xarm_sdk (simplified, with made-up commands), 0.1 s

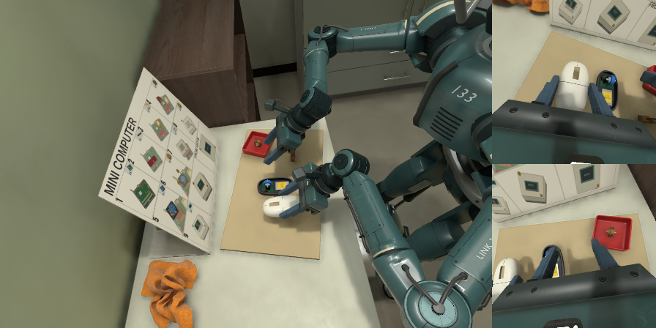R 534 -16 94, 64 0 -77, 0 -100 0, 64. L 496 150 72, 72 0 -69, 0 -100 0, 55. Base. Camera 468 555 764, 15 -61 -78, -99 -3 -17
right.set_servo_cartesian([533.8, -16.4, 94.0, -179.7, -39.6, -0.2])
right.set_gripper_position(497)
left.set_servo_cartesian([495.8, 149.7, 72.1, -179.9, -46.3, -0.1])
left.set_gripper_position(426)
base.move(0.0, 0.0, 0.0)

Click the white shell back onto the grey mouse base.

right.set_servo_cartesian([527.9, -66.4, 101.6, -179.8, -39.5, -0.2])
right.set_gripper_position(637)
left.set_servo_cartesian([482.2, 106.2, 73.6, -180.0, -46.7, 0.0])
left.set_gripper_position(411)
base.move(0.0, 0.2, 0.0)
